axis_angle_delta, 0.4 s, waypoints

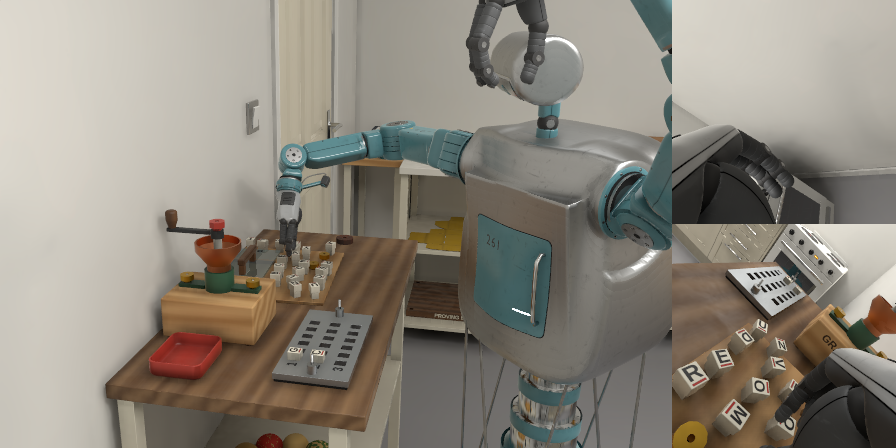R 358 -522 920, 0 0 -100, 58 81 0, 14, tips 15 26 124, 15 68 125, 6 43 74. L 451 300 1406, 0 0 -100, -100 0 0, 45, tips 15 -17 124, 21 -77 125, 4 -77 125. Base. Camera 985 899 1471, -45 -84 -30, -89 47 1

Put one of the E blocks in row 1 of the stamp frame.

right position: 1.8 -1.2 3.0; rotation: -0.59 0.45 -0.67 0.1; gripper: 1.4; thumb: 0.0 0.0 0.0; index: 0.0 0.0 0.0; middle: 0.0 0.0 0.0
left position: 0.0 0.0 0.0; gripper: 4.5; thumb: 0.0 0.0 0.0; index: 0.0 0.0 0.0; middle: 0.0 0.0 0.0
base: 0.0 0.0 0.0
